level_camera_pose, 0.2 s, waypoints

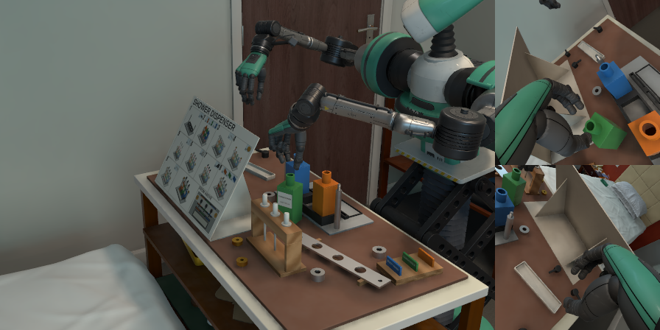R 15 572 1826, 0 100 0, -54 0 -84, 37, tips 15 21 124, 24 73 125, 6 73 125, -10 40 67, -21 39 60. L 105 624 1457, 0 100 0, 49 0 -87, 37, tips 15 -20 125, 24 -73 125, 6 -73 125, -10 -40 66, -21 -39 60. Base. Camera 1627, 0 40 92, 100 1 0
R504643707500600500446500416037t500500500i500500500m500500500r500500500l500500500 L526656614500600500549500413037t500500500i500500500m500500500r500500500l500500500 B500500500

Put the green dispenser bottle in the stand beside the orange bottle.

Ri500500499m500499500r499500500l499500500 L526658614499600500542500409038t500501500l500499499
